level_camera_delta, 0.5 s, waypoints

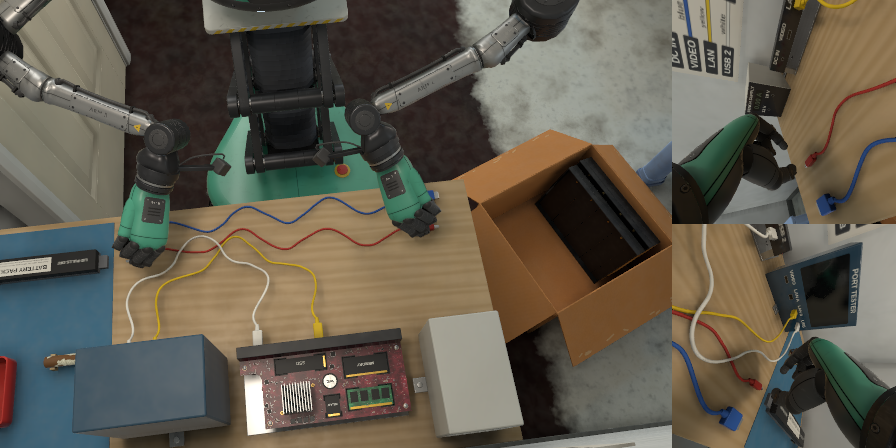R -338 944 337, -57 81 -14, 17 -5 -98, 14, tips 15 26 124, 15 67 125, 7 44 74, -10 40 66, -21 39 60. L 154 944 395, 59 81 -1, -8 7 99, 14, tips 14 -27 124, 15 -67 125, 6 -43 74, -10 -40 66, -22 -39 60. Base. Camera 1004, 0 93 38, 100 0 0

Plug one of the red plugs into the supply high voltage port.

R494531506500488501501t500499500i500500500m500500500r500501499l500500499 L506545505501498499501t500500500i500500500m500500500r500500500l500500500 B500500500
